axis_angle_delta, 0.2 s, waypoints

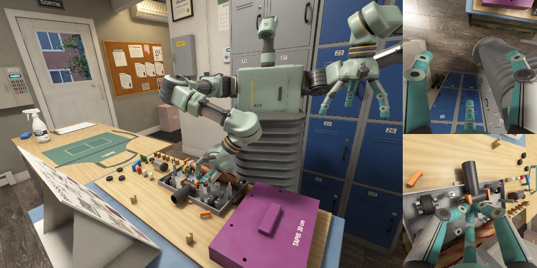R 473 -231 81, 2 -62 -79, -88 -39 29, 1, tips 0 -7 146, 9 5 146, -7 4 146. L 344 225 287, 0 0 -100, 21 -98 0, 142, tips 0 82 147, 71 -41 147, -71 -41 147. Base. Camera 1006 -72 445, -91 -25 -34, -24 97 -7

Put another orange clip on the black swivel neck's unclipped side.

right position: 0.0 0.0 -0.3; rotation: -0.73 0.44 0.52 1.9; gripper: 0.0; thumb: 0.0 0.7 -0.4; index: -0.5 -0.4 -0.3; middle: 0.6 -0.8 -0.5
left position: 0.0 0.0 0.0; rotation: 1.00 0.01 -0.06 0.1
base: 0.0 0.0 0.0
